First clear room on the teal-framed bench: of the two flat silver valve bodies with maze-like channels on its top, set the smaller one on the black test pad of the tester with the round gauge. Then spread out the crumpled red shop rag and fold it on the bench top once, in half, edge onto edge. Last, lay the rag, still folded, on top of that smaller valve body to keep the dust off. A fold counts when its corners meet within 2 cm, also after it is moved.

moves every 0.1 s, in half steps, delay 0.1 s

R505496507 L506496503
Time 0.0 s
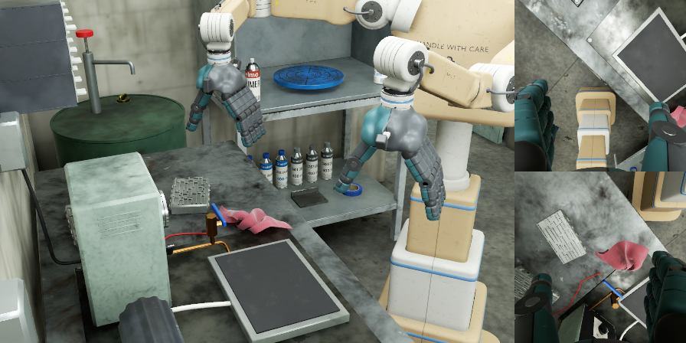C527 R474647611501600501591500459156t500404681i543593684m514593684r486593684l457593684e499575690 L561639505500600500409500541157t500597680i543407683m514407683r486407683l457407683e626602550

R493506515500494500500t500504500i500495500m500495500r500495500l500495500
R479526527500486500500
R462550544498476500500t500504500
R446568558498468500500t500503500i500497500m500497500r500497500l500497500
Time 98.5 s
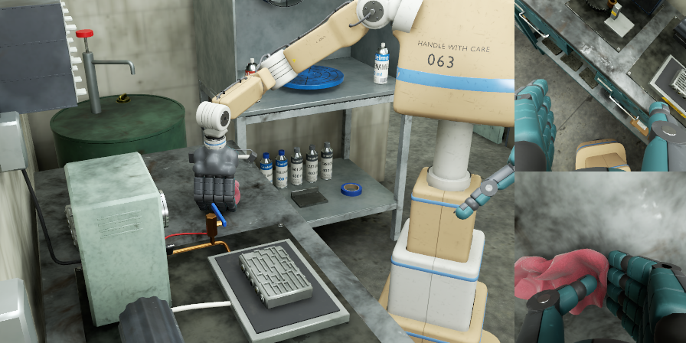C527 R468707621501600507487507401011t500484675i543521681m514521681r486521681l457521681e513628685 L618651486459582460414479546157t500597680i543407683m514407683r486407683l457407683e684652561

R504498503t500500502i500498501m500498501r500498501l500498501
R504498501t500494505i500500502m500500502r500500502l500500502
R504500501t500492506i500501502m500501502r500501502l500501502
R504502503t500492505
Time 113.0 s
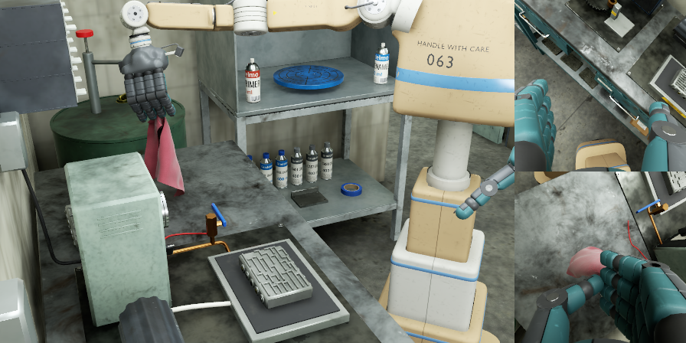C527 R427645638520595477485480403000t500492676i543510682m514510682r486510682l457510682e495586674 L618651486459582460414479546157t500597680i543407683m514407683r486407683l457407683e684652560

R550550506509498497500
R552550507510498500500
R554548507514498500500
R554546507518498503500
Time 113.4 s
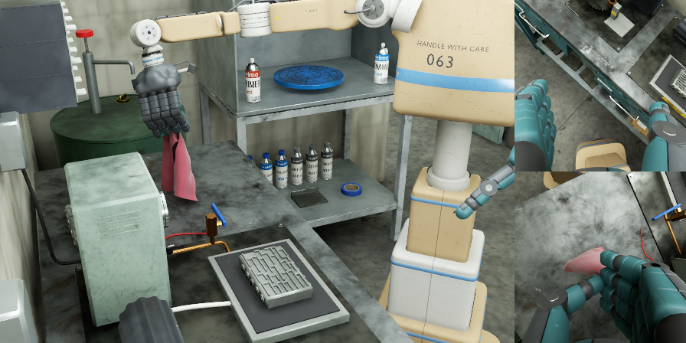C527 R436657639522596484486487402000t500492676i543510682m514510682r486510682l457510682e498590684 L618651486459582460414479546157t500597680i543407683m514407683r486407683l457407683e684652560

R556546505515498505500
R556546507512500504500
R555544509506500501500
R553544509
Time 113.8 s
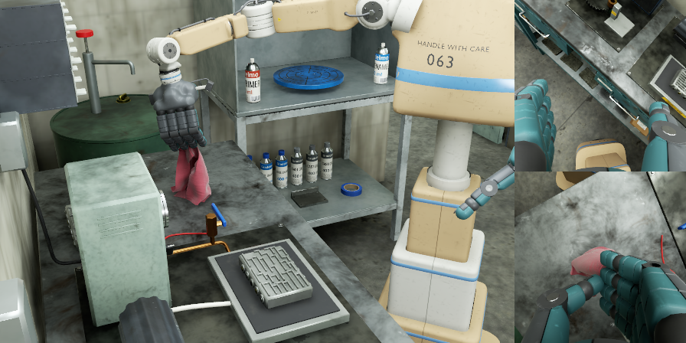C527 R449670640520598497487499401000t500492676i543510682m514510682r486510682l457510682e501591694 L618651486459582460414479546157t500597680i543407683m514407683r486407683l457407683e684652560

R553544509500500500500
R555544509
R558542508
R558540508
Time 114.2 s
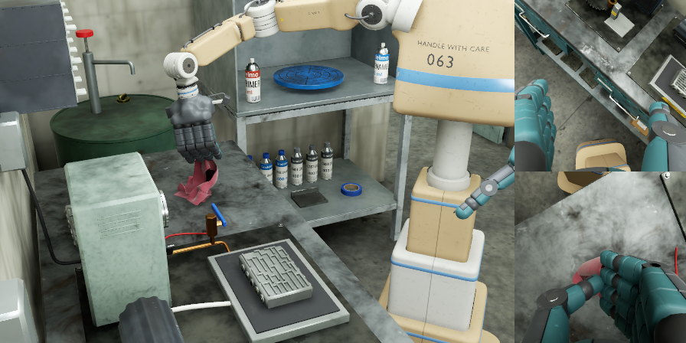C527 R460681642520598497487500401000t500492676i543510682m514510682r486510682l457510682e504591700 L618651486459582460414479546157t500597680i543407683m514407683r486407683l457407683e684652560

R559540510
R559540510500500502500
R559540510501500508500
R561538508502500512500
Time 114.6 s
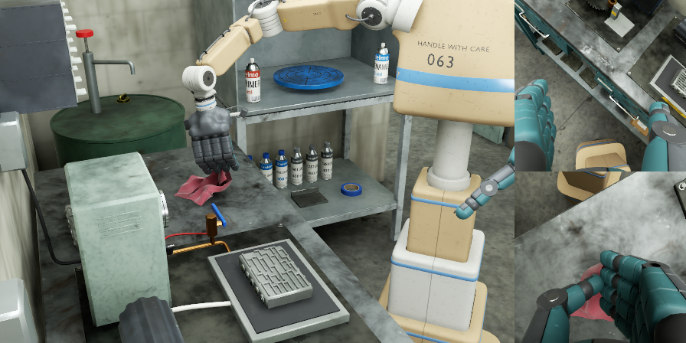C527 R471689643519598497487500401000t500492676i543510682m514510682r486510682l457510682e507592704 L618651486459582460414479546157t500597680i543407683m514407683r486407683l457407683e684652560

R561534508502500514500
R561532508502500514500
R559530508502500514500
R558528508502500512500
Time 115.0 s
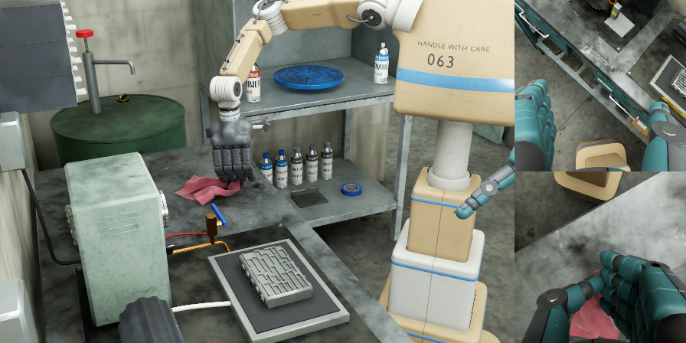C527 R483698645509600499487500401000t500492676i543510682m514510682r486510682l457510682e511593710 L619651486459582460414479546157t500597680i543407683m514407683r486407683l457407683e684652560

R552524507502500511500
R543518507501500508500
R528508505
hold
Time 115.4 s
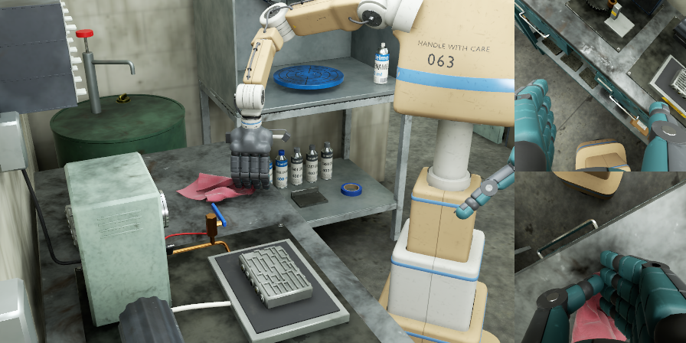C527 R493704646500600500487500401000t500492676i543510682m514510682r486510682l457510682e516600716 L618651486459582460414479546157t500597680i543407683m514407683r486407683l457407683e684652560

hold
hold
hold
R502496502
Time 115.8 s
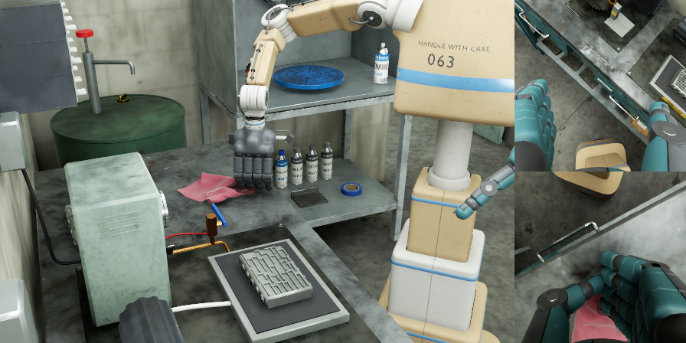C527 R494704646500600500487500401000t500492676i543510682m514510682r486510682l457510682e517601716 L618651486459582460414479546157t500597680i543407683m514407683r486407683l457407683e684652560

R500496502
R495496503
hold
R500496502
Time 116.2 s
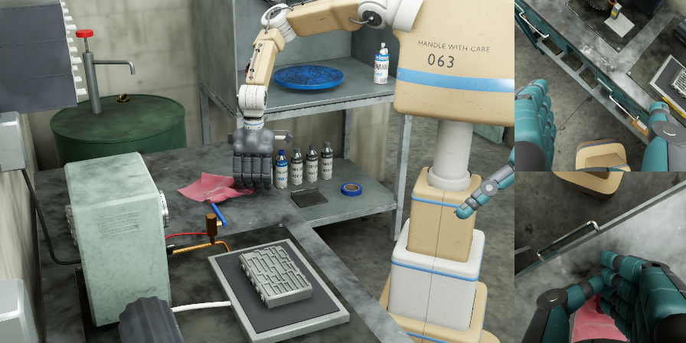C527 R494704646500600500487500401000t500492676i543510682m514510682r486510682l457510682e517600716 L619651486459582460414479546157t500597680i543407683m514407683r486407683l457407683e684652560

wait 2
Rt500517491r500491497l500492497
Rt500509495i500497498m500497498r500497498l500497498
Rt500494501i500505500m500505500r500505500l500505500
Rt500484504i500510502m500510502r500510502l500510502
Rt500482505i500510502m500511502r500510502l500510502
Rm500507501r500508501
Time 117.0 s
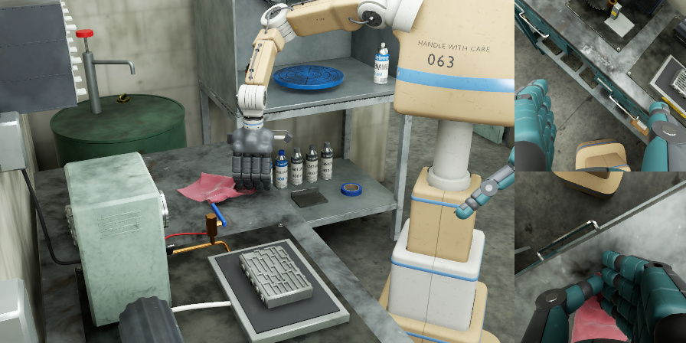C527 R493704646500600500487500401000t500489677i543514682m514514682r486514682l457514682e517600716 L618651486459582460414479546157t500597680i543407683m514407683r486407683l457407683e684652560

Rt500492502i500503500
Ri500501500m500501500r500501500l500501500
Rt500499500
hold
hold
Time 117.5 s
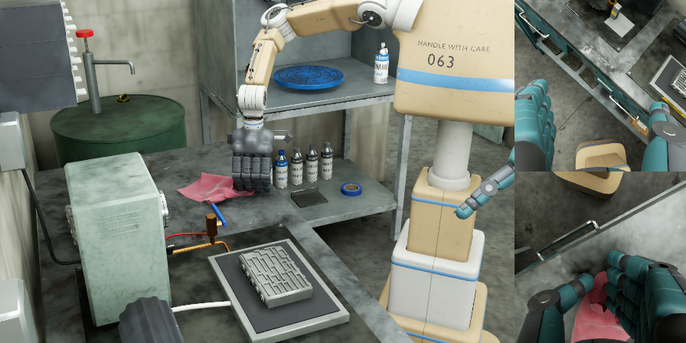C527 R494704646500600500487500401020t500476680i543521684m514521684r486521684l457521684e517600716 L618651486459582460414479546157t500597680i543407683m514407683r486407683l457407683e684652560

R502480502498500488500t500497500i500503500m500503500r500503500l500503500
R499462504497500471500t500491500i500509500m500509500r500509500l500509500
R493450503494500461500t500486500i500514500m500514500r500514500l500514500
R490450500493500458500t500484500i500515500m500515500r500515500l500515500
